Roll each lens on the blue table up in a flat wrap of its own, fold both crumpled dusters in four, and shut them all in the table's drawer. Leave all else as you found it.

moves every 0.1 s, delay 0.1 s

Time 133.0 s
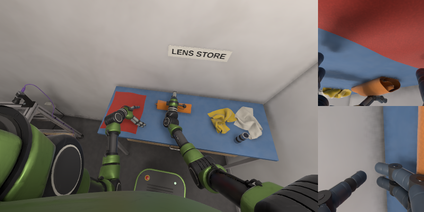C559 R528698392514543589493590458012t500485646i512514646m488515647e546651263 L468708356562576518471500596126t500575646i512426647m488426647e449655244

R500494495
R499493490
R498492484
R497494479i500499500m500499500
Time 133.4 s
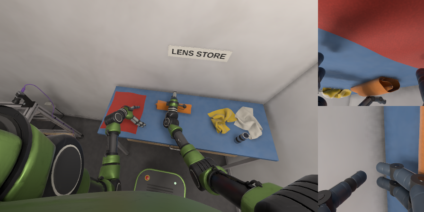C559 R528697391514543589493591458013t500485646i512516647m488515646e546651261 L468708356562576518471500596126t500575646i512426647m488426647e449655244

R497496476i500498500
R496498475
R496500475
R497503477
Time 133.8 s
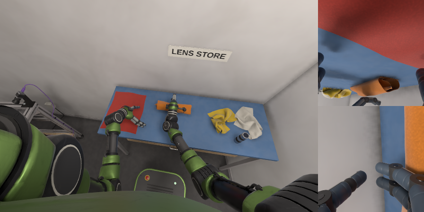C559 R526696384514542589493591458012t500485646i512515647m488514646e548653255 L468708356562576518471500596126t500575646i512426647m488426647e449655244

R498506480
R498508486
R499509492
R500506500
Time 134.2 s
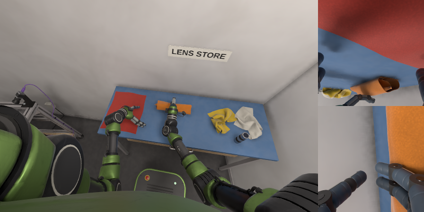C559 R526698378514542590493591458012t500485646i512514647m488514646e550654250 L468708356562576518471500596126t500575646i512426647m488426647e449655244

R502502507
R503498513
R503497515
R503498516
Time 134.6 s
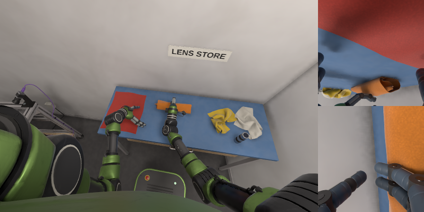C559 R526699381514542590493591458011t500485646i512513647m488513646e549654252 L468708356562576518471500596126t500575646i512426647m488426647e449655244

R503498516m500502501
R503499516
R503500516i500502500
R503500516
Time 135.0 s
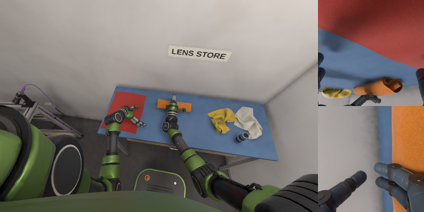C559 R527698386514542590493591458010t500485646i512513646m488513647e548653256 L468708356562576518471500596126t500575646i512426647m488426647e449655244

R503500516
R503500516i500503501m500503501
R503500515
R503500511
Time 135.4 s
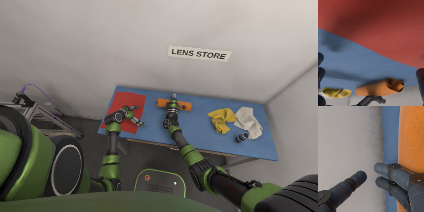C559 R528698391514542590493591458011t500485646i512513646m488513647e546651261 L468708356562576518471500596126t500575646i512426647m488426647e449655244

Ri500503501
hold
Ri500503501m500502500
hold
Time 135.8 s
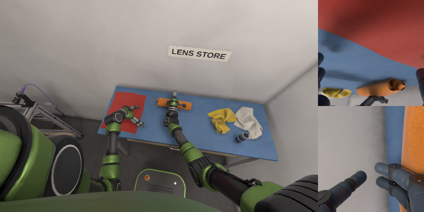C559 R528698393514542589493591458011t500485646i512514647m488514647e546650264 L468708356562576518471500596126t500575646i512426647m488426647e449655244

hold
R499492494t500499500i500503500m500503500 L500494499500500502500t500498501i500502501m500502501
R499484488501501501500t500497500i500506500m500505500 L499487500499499504500t500493503i500506502m500506502
R499476478503504504500m500505500 L497482499498498506500t500496500i500505500m500505500
R502470469505508508500t500496500 L496479498497497508500
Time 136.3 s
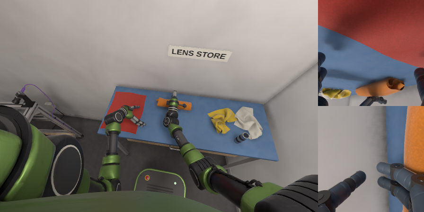C559 R528696391515542589493591458016t500483646i512518647m488517647e546651262 L468706356560578518471500596125t500571647i512429648m488430648e449654243

R508470463507512512500i500501500m500501500 L495480496497498508500t500500498m500502499
R515472460508514514500t500496500i500501500m500502500 L495483495497498508500t500498499i500502499m500503499
R524476458508516516500 L494486493497498508500t500497499i500503499m500504499
R530478458508516516500t500496500i500503500m500503500 L494488492498498508500t500496500i500504500m500504500
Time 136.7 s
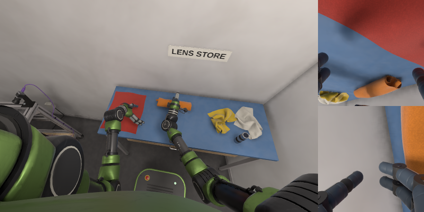C559 R530687381520538590477591466023t500479646i512520647m488520647e549654252 L466700355553583517468501595118t500569646i512433647m488434647e448654243

R536481457508517516500 L494489491498498508500t500496500i500504500m500503500
R539483457509517516500t500497500i500503500m500503500 L495490489497498508500t500495500i500505500m500505500
R541487456509517516500t500497500i500503500m500503500 L495490489497498508500m500504500
R541490457509517516500t500497500i500503500m500504500 L494491488497498507500t500496500i500504500m500505500
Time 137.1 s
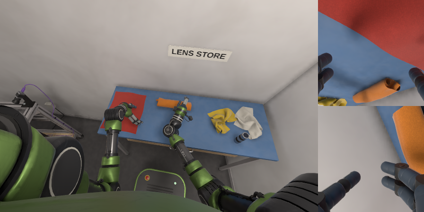C559 R541681368529535589457588480030t500476646i512523647m488523647e554655241 L464697353545588516466500594107t500563646i512438647m488439647e448654241

R540493458509517516500t500497500i500503500 L494491489497498507500t500496500i500504500
R537496460509517516500t500497500i500503500m500503500 L494491489497499507500i500503500m500503500
R535498461509517516500t500497500i500504500m500503500 L495491490497499507500i500503500m500503500
R533500461508517516500t500497500m500503500 L494491490498499507500t500497500
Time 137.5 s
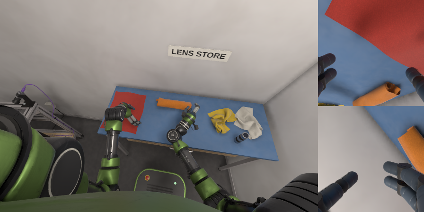C559 R553679355539533586440580497037t500472646i512526647m488526647e558655232 L462695350538591514464501593099t500559646i512442647m488443647e448654240

R533501461508517516500t500496500i500504500m500504500 L494491490498499507500t500491501i500507501m500507501
R532501461508517516500 L494491489498499507500t500496500i500505500m500505500
R533501461509517516500t500496500i500504500m500504500 L494491488497499507500t500496500i500504500
R533502462509517516500 L494491488497498507500i500501500
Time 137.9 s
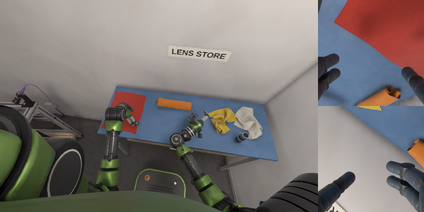C559 R564679344548533581428568515045t500468646i512530647m488530647e561655226 L460692347531594512463500593088t500553646i512448647m488449647e447654239

R533502463509517516500t500496500i500504500m500504500 L494492488497498507500t500491500i500505500m500506500
R533503463508516516500 L495492489497498507500t500496500i500504500m500504500
R534503463508516516500t500496500i500505500m500505500 L495493489497499507500t500497500
R536504463508516516500 L495493489497499507500t500497500i500502500m500503500
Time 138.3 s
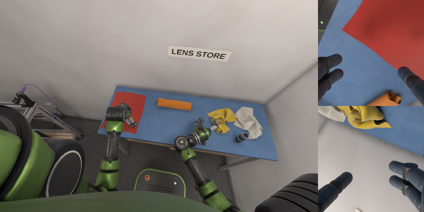C559 R574680332555535576422552533052t500464646i512534647m488534647e564653220 L458690343524597510461500592078t500548646i512452647m488453647e446654237

R537504464508517517500t500496500i500505500m500505500 L495493489497499506500t500491499i500506500m500507500
R538504465508517517500 L495494489497499507500t500496500i500504500m500504500
R539505466508517516500t500496500i500504500m500504500 L494494489497499507500i500504500
R540507466508517516500t500496500m500504500 L495495489497498507500t500497500i500503500m500503500
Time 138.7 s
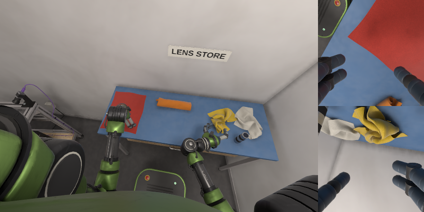C559 R586682321561539569421534551061t500460646i512539647m488539647e565652212 L456688340517598507460500592068t500542646i512456647m488458647e446653237

R543510467508517516500t500496500i500504500m500504500 L495496488496498508500t500498500m500502500
R545514467509517516500t500496500i500504500m500504500 L496496488496498508500t500497500i500502500m500503500
R547518468509516516500t500496500i500504500m500504500 L496496488496498508500t500491499i500507499m500508499
R547521470508516515500t500496500i500504500m500504500 L496496489496498508500t500498500i500505500m500504500
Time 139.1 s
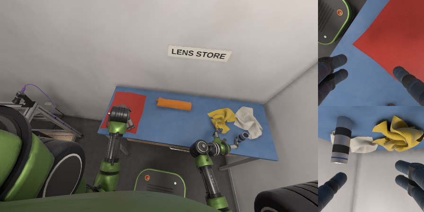C559 R599685311566544561427516567070t500456646i512543647m488543647e561650205 L454687337508600504459500591064t500540646i512458647m488460647e445653236

R540519475507513513500 L497497491497498507500t500496500i500503500m500503500
R531514481505510510500 L498498493497499506500t500502500i500501500m500499500
R518509488503506506500 Lm500499500
R509504494 Lt500502500
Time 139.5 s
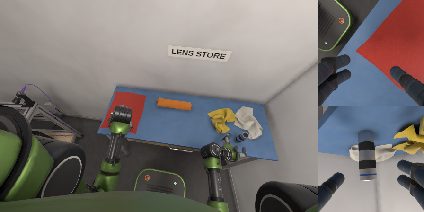C559 R611691304567549556436501576076t500453646i512546647m488546647e552649202 L453686334501600500457500590056t500537645i512463647m488464646e444653237

hold
R501500499 L499500499
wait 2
R503502502
R507505506t500504500i500498500m500497500
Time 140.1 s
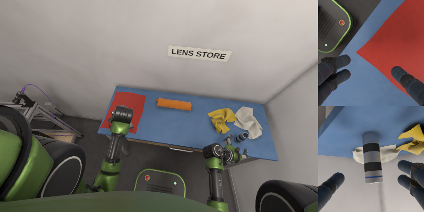C559 R613692303567550555437500578076t500453646i512546647m488546647e551649202 L453686334500600500457500590057t500538645i512463646m488463646e443653237

R513509511t500502500m500498500
R517513514t500503500m500497500
R520515517t500503500i500498500m500497500
R522516517m500498500
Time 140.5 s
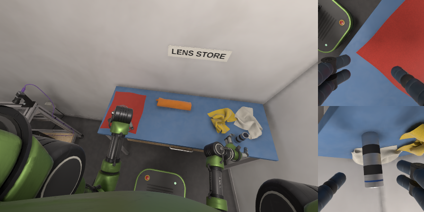C559 R616694305567550555437500578072t500455646i512544647m488544647e550650206 L453686334500600500457500590057t500538645i512463646m488463646e443653237

R522516518t500507499i500495499m500495499
R522515517t500505500m500495500
R518513514i500495500m500495500
R514510510t500502500i500498500m500498500
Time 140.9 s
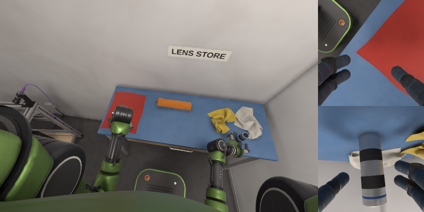C559 R622699311567550555437500578062t500461645i512541646m488540646e549652214 L453686334500600500457500590057t500538645i512463646m488463646e443653237

R508506505t500506499i500495500m500496500
R504502503t500500499i500498500m500499500
Rt500499500i500499500
hold
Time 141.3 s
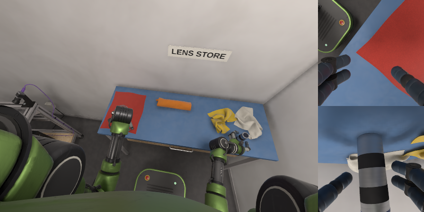C559 R626702314567550555437500578054t500465645i512537646m488536647e549653218 L453686334500600500457500590057t500538645i512463646m488463646e443653237

hold
Rt500504500i500496500m500496500
Rt500505500i500495500m500495500
Rt500505500i500495500m500495500
Rt500505500i500495500m500495500
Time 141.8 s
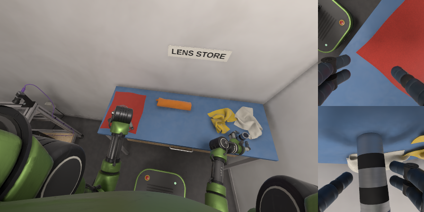C559 R626702314567550555437500578050t500466645i512533646m488533647e550653218 L453686334500600500457500590057t500538645i512463646m488463646e443653237

Rt500505500i500495500m500495500
Rt500505500i500495500m500495500
Rt500505500i500495500m500495500
Rt500505500i500495500m500495500
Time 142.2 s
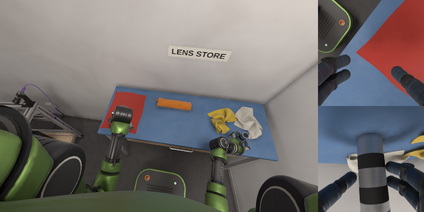C559 R626702314567550555437500578039t500472645i512528647m488528647e550653218 L453686334500600500457500590057t500538645i512463646m488463646e443653237

Rt500505500i500501500m500495500
Rt500501500i500499500m500499500
Rt500506498i500494498m500495498
Rt500512496i500489497m500490497
Rt500517494i500486496m500486496
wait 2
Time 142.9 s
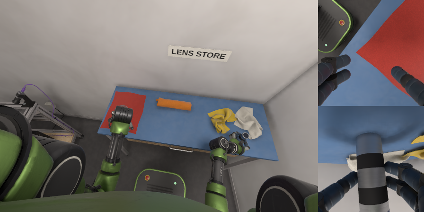C559 R626702314567550555437500578032t500476645i512526646m488524646e550653218 L453686334500600500457500590057t500538645i512463646m488463646e443653237

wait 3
R499499499
hold
hold
R498489500
R497479500
R495470500497497499500
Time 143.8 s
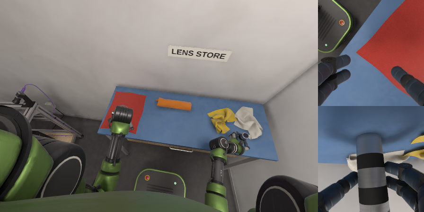C559 R626702314567550555437500578032t500476645i512526646m488524646e549653218 L453686334500600500457500590057t500538645i512463646m488463646e443653237

R491468500493494498500
R487473501489490497500
R482480502486487496500
R478487504484484495500
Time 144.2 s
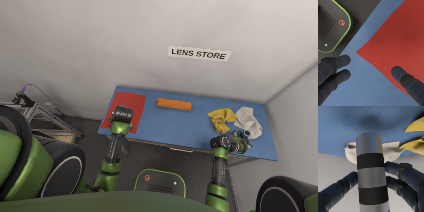C559 R624693314565552555433505574032t500476645i512526646m488524646e549653215 L453686334500600499457500590057t500538645i512463646m488463646e443653237

R473491505483483495500
R470492506482483495500
R466493506482483495500
R463494507482483495500
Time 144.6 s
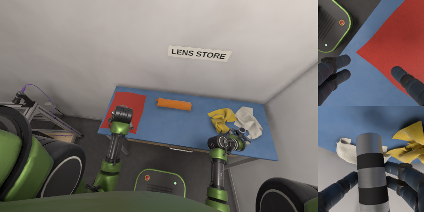C559 R616690316558559556423520560032t500476645i512526646m488524646e550652212 L453686334500600500457500590057t500538645i512463646m488463646e443653237

R461495507482483495500
R459495509483483495500
R458496509483483495500
R457497510483483496500
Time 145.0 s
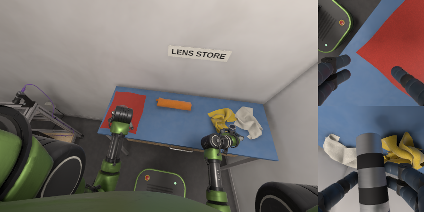C559 R604688318552567553415535540032t500476645i512526646m488524646e554651210 L453686334500600500457500590057t500538645i512463646m488463646e443653237

R457497510482483496500
R457497510482483496500
R458497509482483495500
R459498509482483495500
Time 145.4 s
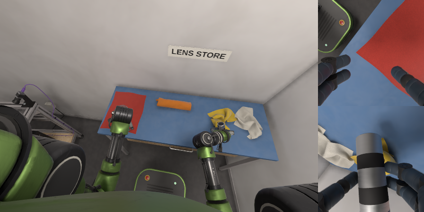C559 R591688321546574549412544517032t500476645i512526646m488524646e559652211 L453686334500600500457500590057t500538645i512463646m488463646e443653237

R460498509483483495500
R461499510482483496500
R462499510482483496500
R463499511482483496500
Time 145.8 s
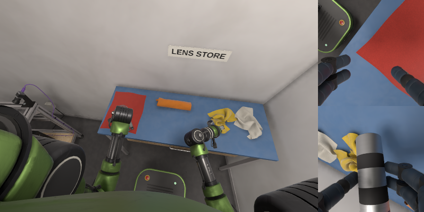C559 R579688324542580542414550492032t500476645i512526646m488524646e561653216 L453686334500600500457500590057t500538645i512463646m488463646e443653237

R464500510482483496500
R464500511483483496500
R464501511483483496500
R464502512483483496500
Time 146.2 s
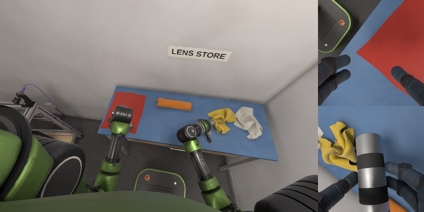C559 R567688328539586533420549467032t500476645i512526646m488524646e561654223 L453686334500600500457500590057t500538645i512463646m488463646e443653237

R463503513482483496500
R463503513482483495500
R463504514482483495500
R463504514482483495500
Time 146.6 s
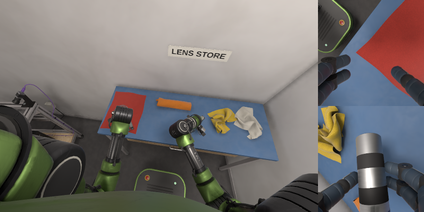C559 R555689332539590522432544442032t500476645i512526646m488524646e558655233 L453686334500600500457500590057t500538645i512463646m488463646e443653237

R463504515482483496500
R463505515482483496500m500486496
R463506515483483496500
R463507515483483496500
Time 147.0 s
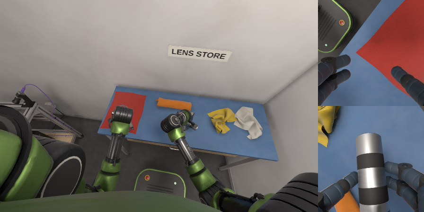C559 R545691336540591512444535425032t500476645i512526646m488524646e554655241 L453686334500600499457500590057t500538645i512463646m488463646e443653236

R463507515483483496500
R463507516482483496500
R463508517482483496500
R463509517482483496500
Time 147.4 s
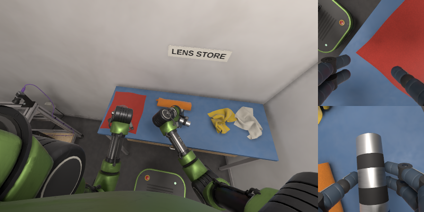C559 R533693341543590503460522411032t500476645i512526646m488524646e548654250 L453686334500600500457500590057t500538645i512463646m488463646e444653236

R464509516483484496500
R469507513486487497500
R476505510489490498500
R486502506494494499500
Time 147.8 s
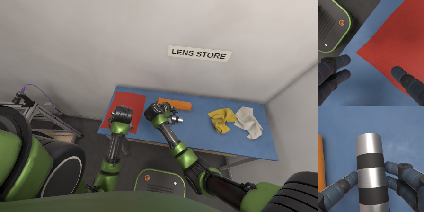C559 R522696346548588494477506403032t500476645i512526646m488524646e540650260 L453686333500600499457500590057t500538645i512463646m488463646e444653236

hold
hold
R500499499
hold
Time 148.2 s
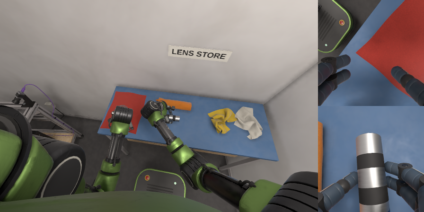C559 R519697347549587492482500402032t500476645i512526646m488524646e537649263 L453686333500600500457500590057t500538645i512463646m488463646e444653236

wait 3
R501500499
hold
hold
R501499499
hold
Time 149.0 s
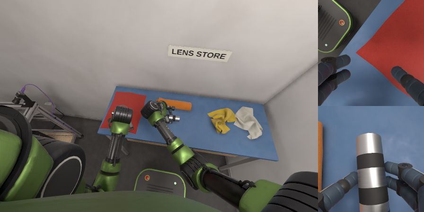C559 R519697348549587492482501402032t500476645i512526646m488524646e537649263 L453686333500600499457501590057t500538645i512463646m488463646e444653236

hold
B500502500
B500509500
B501519500
B501529501
B501539501
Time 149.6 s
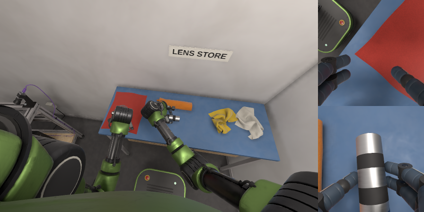C559 R518697348549587492482501402032t500476645i512526646m488524646e535649264 L452686334500600500457500590057t500538645i512463646m488463646e442653237

L496501500 B501547501
B502554501
B502559501
B502563501
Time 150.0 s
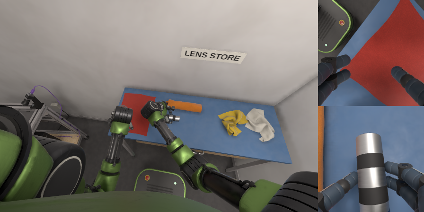C559 R519697348549587492482501402032t500476645i512526646m488524646e537649264 L453686334500600500457500590057t500538645i512463646m488463646e443653236

B502566501
B502566501
B502565501
B501562501
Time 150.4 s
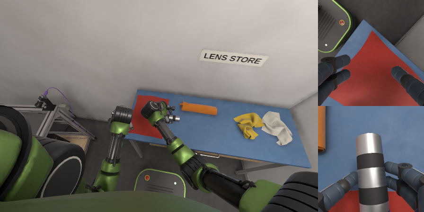C559 R519697347549587492482501402032t500476645i512526646m488524646e534649264 L453686333500600499457501590057t500538645i512463646m488463646e441653237

B501559501
B501552501
B502545501
B501536501
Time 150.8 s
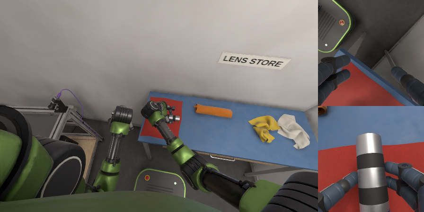C559 R520697347549587492482501402032t500476645i512526646m488524646e539649263 L454686333500600499457501590057t500538645i512463646m488463646e445653236

B501527500
B501517500
hold
hold
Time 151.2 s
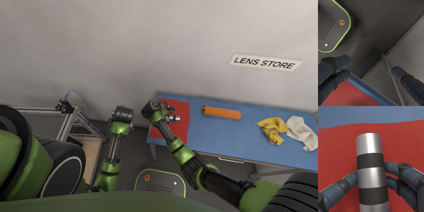C559 R520697347549587492482501402032t500476645i512526646m488524646e539649263 L454686333500600499457501590057t500538645i512463646m488463646e445653236

hold
hold
hold
hold
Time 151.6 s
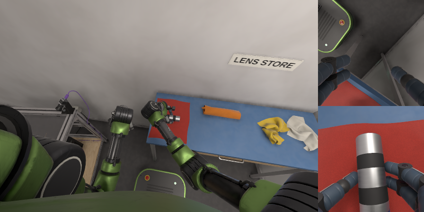C559 R519697348549587492482501402032t500476645i512526646m488524646e537649264 L453686333500600500457500590057t500538645i512463646m488463646e443653236

hold
hold
hold
hold
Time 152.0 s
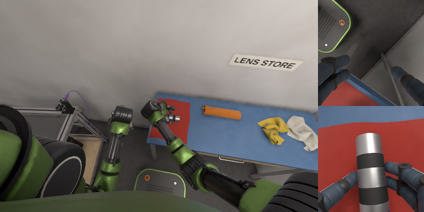C559 R519697347549587492482501402032t500476645i512526646m488524646e538649263 L453686333500600499457501590057t500538645i512463646m488463646e444653236

R500503499
R500508499
R499514499
R499519499
